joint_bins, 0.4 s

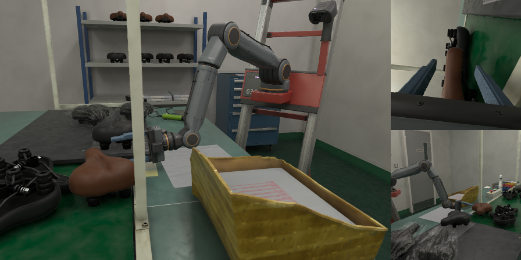R joints 10 64 96 24 -66 -98, 841 -238 83, 85 -52 -9, -8 4 -100, 84. Torso joints 646. Camera 1402 536 423, -77 -58 -27, -61 79 1

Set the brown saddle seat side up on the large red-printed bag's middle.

129 141 92 131 149 118 167 128
